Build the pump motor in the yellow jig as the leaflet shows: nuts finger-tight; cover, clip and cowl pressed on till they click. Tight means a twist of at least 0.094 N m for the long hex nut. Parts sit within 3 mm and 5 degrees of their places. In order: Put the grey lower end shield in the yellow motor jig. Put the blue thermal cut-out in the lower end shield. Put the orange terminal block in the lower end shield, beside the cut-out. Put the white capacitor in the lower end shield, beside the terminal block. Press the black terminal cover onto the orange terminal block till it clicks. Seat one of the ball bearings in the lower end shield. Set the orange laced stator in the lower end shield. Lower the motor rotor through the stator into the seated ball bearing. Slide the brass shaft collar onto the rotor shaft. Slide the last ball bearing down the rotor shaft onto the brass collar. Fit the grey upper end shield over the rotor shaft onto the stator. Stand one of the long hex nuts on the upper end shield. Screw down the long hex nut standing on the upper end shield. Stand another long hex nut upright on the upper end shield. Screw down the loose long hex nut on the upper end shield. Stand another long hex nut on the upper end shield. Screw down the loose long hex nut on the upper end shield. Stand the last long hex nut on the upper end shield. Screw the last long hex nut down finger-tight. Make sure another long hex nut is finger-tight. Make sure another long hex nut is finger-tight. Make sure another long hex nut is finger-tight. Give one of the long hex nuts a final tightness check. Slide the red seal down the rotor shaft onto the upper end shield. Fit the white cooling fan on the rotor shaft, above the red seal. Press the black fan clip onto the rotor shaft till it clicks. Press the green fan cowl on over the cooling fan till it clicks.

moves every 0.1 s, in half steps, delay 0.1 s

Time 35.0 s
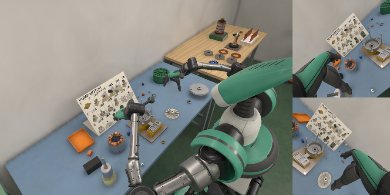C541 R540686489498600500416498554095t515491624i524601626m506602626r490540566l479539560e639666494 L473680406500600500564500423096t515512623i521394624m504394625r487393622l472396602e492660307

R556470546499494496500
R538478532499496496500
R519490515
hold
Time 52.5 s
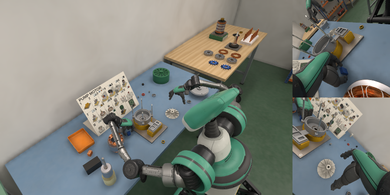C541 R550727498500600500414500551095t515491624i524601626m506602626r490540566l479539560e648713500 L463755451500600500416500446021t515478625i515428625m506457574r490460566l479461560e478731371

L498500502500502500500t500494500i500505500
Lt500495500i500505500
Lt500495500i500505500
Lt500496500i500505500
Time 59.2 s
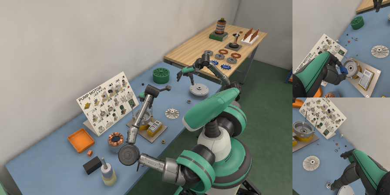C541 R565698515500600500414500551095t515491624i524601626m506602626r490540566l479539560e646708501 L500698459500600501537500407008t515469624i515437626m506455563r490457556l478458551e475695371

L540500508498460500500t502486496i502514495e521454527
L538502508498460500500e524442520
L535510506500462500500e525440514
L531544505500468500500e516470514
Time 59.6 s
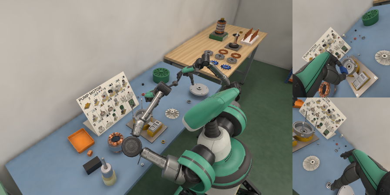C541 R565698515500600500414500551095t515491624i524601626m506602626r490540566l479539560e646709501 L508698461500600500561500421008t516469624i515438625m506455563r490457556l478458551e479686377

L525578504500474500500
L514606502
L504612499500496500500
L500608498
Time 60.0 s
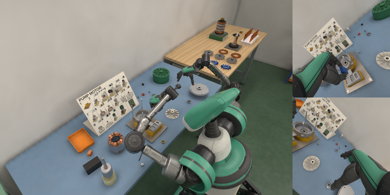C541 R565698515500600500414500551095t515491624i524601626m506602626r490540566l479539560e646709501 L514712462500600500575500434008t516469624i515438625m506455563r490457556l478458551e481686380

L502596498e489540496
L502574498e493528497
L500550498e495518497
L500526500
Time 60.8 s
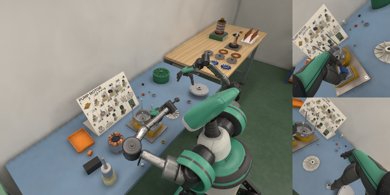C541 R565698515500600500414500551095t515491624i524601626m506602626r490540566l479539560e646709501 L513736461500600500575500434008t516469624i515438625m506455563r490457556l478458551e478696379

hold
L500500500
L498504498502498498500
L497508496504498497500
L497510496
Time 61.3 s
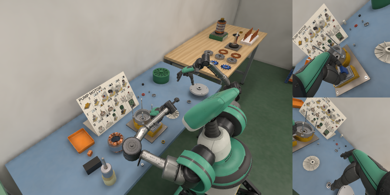C541 R565698515500600500414500551095t515491624i524601626m506602626r490540566l479539560e646709501 L513736461501600501575500434008t516469624i515438625m506455563r490457556l478458551e478696378

L500510498
L500510500
L500508500
L500508498
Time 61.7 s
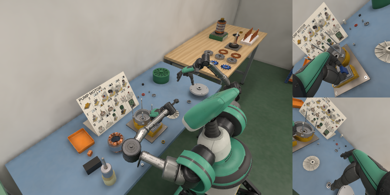C541 R565698515500600500414500551095t515491624i524601626m506602626r490540566l479539560e646709501 L513738461501600502575501434008t516469624i515438625m506455563r490457556l478458551e477697377

L500510498
L500510500
L500510500
L500510500
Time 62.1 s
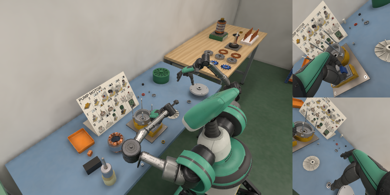C541 R565698515500600500414500551095t515491624i524601626m506602626r490540566l479539560e646709501 L513740461501600502575501434008t516469624i515438625m506455563r490457556l478458551e477699377

L500498500t500486496
L500498500
hold
hold
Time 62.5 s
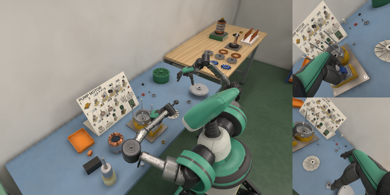C541 R565698515500600500414500551095t515491624i524601626m506602626r490540566l479539560e646709501 L513740461501600502575501434008t516469624i515438625m506455563r490457556l478458551e477699377

hold
hold
Lt501488497i502512497
L500498498t500495499i501505499
L500496498t500501500i500499500
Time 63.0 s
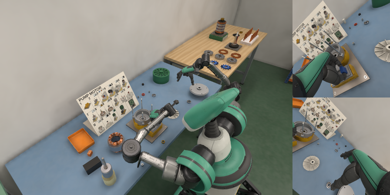C541 R565698515500600500414500551095t515491624i524601626m506602626r490540566l479539560e646709501 L513740461501600502575501434008t516470624i515438625m506455563r490457556l478458551e477699377

L500496500t500501500
L500496500t500502500i500499500
L500494500t500502500i500498500
L500490500t500504500i500496500
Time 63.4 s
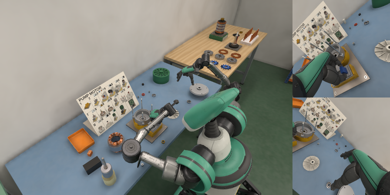C541 R565698515500600500414500551095t515491624i524601626m506602626r490540566l479539560e646709501 L513740461501600502575501434012t515472624i515436625m506455563r490457556l478458551e477699377

L500486500m500500501
L500482500m500501505r500502504l500502503
L500482500i500498500m500502507r500501503l501503505
L502486500m500502508r500502507l500501503
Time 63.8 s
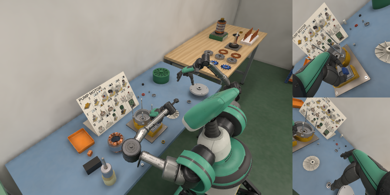C541 R565698515500600500414500551095t515491624i524601626m506602626r490540566l479539560e646709501 L513737461501600502575501434017t515475624i515432625m506456565r490458558l478459552e477698377

Lm500502504r500501504l501501505
Lm500501503
Lm500500502r500500502l501501504
L500498498t500503500i500498500r500500502
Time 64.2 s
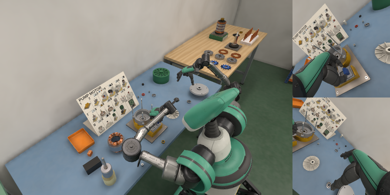C541 R565698515500600500414500551095t515491624i524601626m506602626r490540566l479539560e646709501 L513736461501600502575501434016t515475624i515430625m507458572r490459562l479461558e477697378

L500480498t500507500i500494500r500500502
L500460500m500499501r500500502
L500442500m500499501
L500432500m500499501r500501501
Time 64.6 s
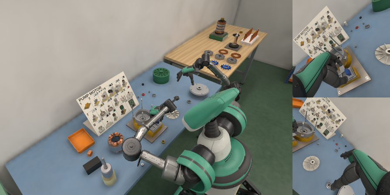C541 R565698515500600500414500551095t515491624i524601626m506602626r490540566l479539560e646709501 L513731461501600502575501434025t515481624i515425625m506457573r490459565l479461559e477696378

L500426500e511460502
L500422500
L500418500
L500418500e514454500
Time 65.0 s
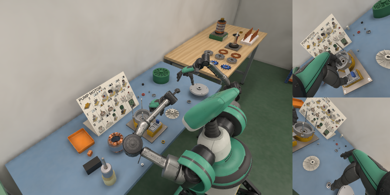C541 R565698515500600500414500551095t515491624i524601626m506602626r490540566l479539560e646709501 L513715461501600502575501434027t515482624i515424625m506456574r490460566l479461559e479688378

L500432500e517448495
L500450500e514462496
L500474500e507478495
Le502494498
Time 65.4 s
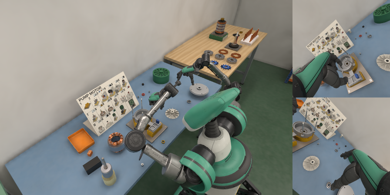C541 R565698515500600501414500551095t515491624i524601626m506602626r490540566l479539560e647708501 L513703461501600502575500434027t515482624i515424625m506456574r490460566l479461559e482680378

hold
hold
hold
B504503500
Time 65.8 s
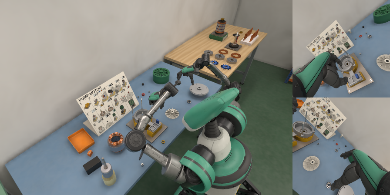C541 R565698515500600500414500551095t515491624i524601626m506602626r490540566l479539560e646709501 L513702461501600502575501434027t515482624i515424625m506456574r490460566l479461559e482679377

B510507500
B518513499
B525518499
B531522499
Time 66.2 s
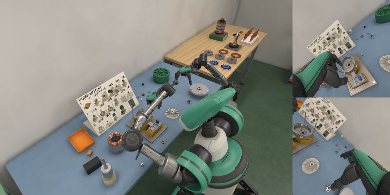C541 R560698515500600500414500551095t515491624i524601626m506602626r490540566l479539560e642709501 L507702462501600502575501434027t515482624i515424625m506456574r490460566l479461559e478679378

B534524500
B536526499
B536526499
B535525499
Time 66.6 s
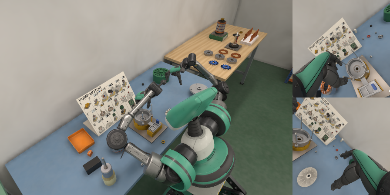C541 R542698517500600500414500552095t515491624i524601626m506602626r490540566l479539560e626709503 L490703464501600502575501434027t515482624i515424625m506456574r490460566l479461559e461679380

B531522499
B526519499
B520514500
B513509500
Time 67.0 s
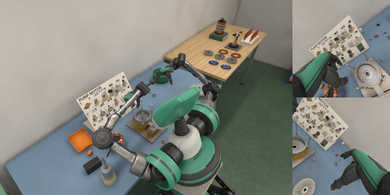C541 R527698519500600500414500552095t515491624i524601626m506602626r490540566l479539560e610709504 L475703465501600502575500434027t515482624i515424625m506456574r490460566l479461559e446679381

hold
hold
hold
hold
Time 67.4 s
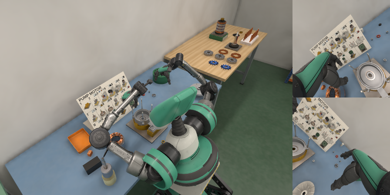C541 R525698519500600500414500552095t515491624i524601626m506602626r490540566l479539560e606709505 L473702466501600502575501434027t515482624i515424625m506456574r490460566l479461559e442679382

hold
hold
hold
hold
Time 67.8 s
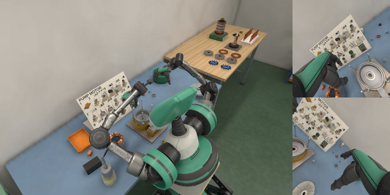C541 R525698519500600500414500552095t515491624i524601626m506602626r490540566l479539560e606709505 L473703466501600502575500434027t515482624i515424625m506456574r490460566l479461559e442679382

hold
Le508472487
Le514450473
Le519442469
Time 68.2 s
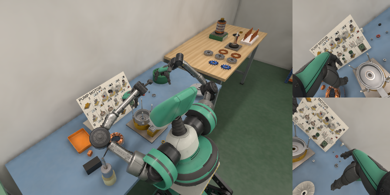C541 R525698519500600500414500552095t515491624i524601626m506602626r490540566l479539560e606709505 L473703466501600502575501434027t515482624i515424625m506456574r490460566l479461559e442677381

Le522446470
Le526448472
Le521460478
hold
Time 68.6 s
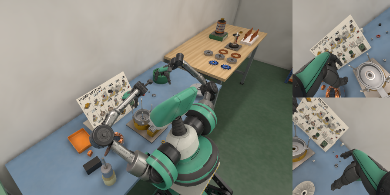C541 R525698519500600500414500552095t515491624i524601626m506602626r490540566l479539560e606709505 L473703466501600502575501434027t515482624i515424625m506456574r490460566l479461559e447666375

hold
hold
hold
L484506488500506500500
L466516477500514500500
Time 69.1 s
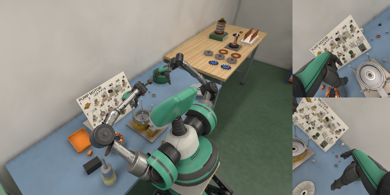C541 R525698519500600500414500552095t515491624i524601626m506602626r490540566l479539560e606709505 L473703466501600502575500434027t515482624i515424625m506456574r490460566l479461559e448663374

L445528460500522500500
L431536448500530500500e456548414
L421542440500536500500e459556397
L417544436500538500500
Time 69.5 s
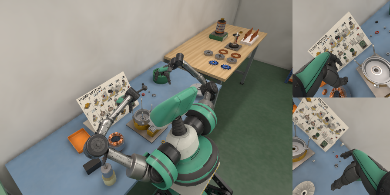C541 R525698519500600500414500552095t515491624i524601626m506602626r490540566l479539560e606709505 L463708459501600502564501423027t515482624i515424625m506456574r490460566l479461559e441670362

L414544435500538500500
L414544435500538500500
L415544437500538500500
L415544437498538500500e507552420
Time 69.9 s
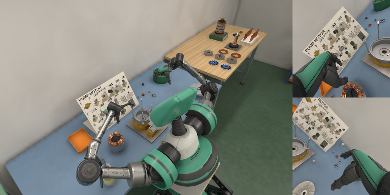C541 R525698519500600500414500552095t515491624i524601626m506602626r490540566l479539560e606709505 L445717446501600501541501409027t515482624i515424625m506456574r490460566l479461559e435685341

L415544437498538502500
L417544436500538502500
L416546435500538502500
L414544435500538500500
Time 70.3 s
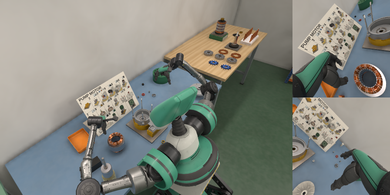C541 R525698519500600500414500552095t515491624i524601626m506602626r490540566l479539560e606709505 L428726433501600500516500401027t515482624i515424625m506456574r490460566l479461559e437695326

L415544437500538500500
L417546438500538502500
L426550443498534502500
L437552449498528502500e497508505
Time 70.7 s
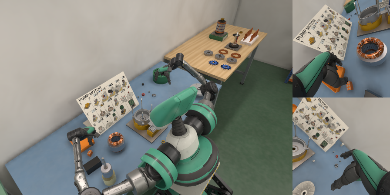C541 R525698519500600500414500552095t515491624i524601626m506602626r490540566l479539560e606709505 L411736420501600501489501401027t515482624i515424625m506456574r490460566l479461559e439701321

L458548466500518502500e498504502
L479538481500508502500
L493524493
hold
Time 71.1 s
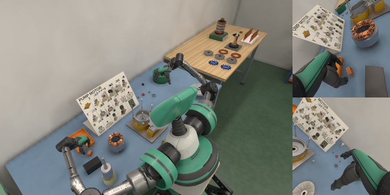C541 R525698519500600500414500552095t515491624i524601626m506602626r490540566l479539560e607708504 L401745412500600500475501403027t515482624i515424625m506456574r490460566l479461559e438703321

L500500500
hold
hold
L507512503500502500500
L513526508
